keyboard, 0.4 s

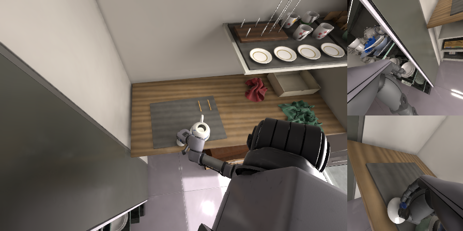R 53 933 279, 0 100 0, -59 0 81, 14, tips 15 31 124, 22 61 125, 5 61 124, -11 40 65, -27 38 59. L -116 878 -320, 8 100 -4, 86 -9 -51, 96, tips 15 12 123, 26 -105 124, 5 -106 125, -16 -106 122, -40 -102 103. Base. Head -60 63. Camera 988, 0 89 45, 100 0 0

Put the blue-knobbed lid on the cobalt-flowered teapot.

R> d1 r40 e2 x14 thumb 0 2 0 index -1 -2 0 middle 0 -2 0 ring 0 0 -2 little 0 0 -1
